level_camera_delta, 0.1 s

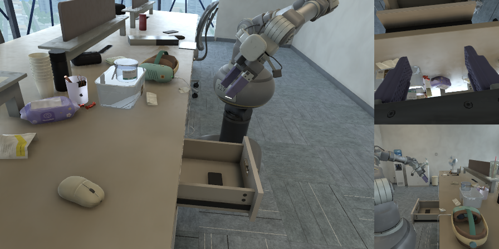R 160 308 774, -55 84 -4, 7 -1 -100, 76. Camera 1221, 4 51 86, 100 -8 0

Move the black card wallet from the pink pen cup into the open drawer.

done
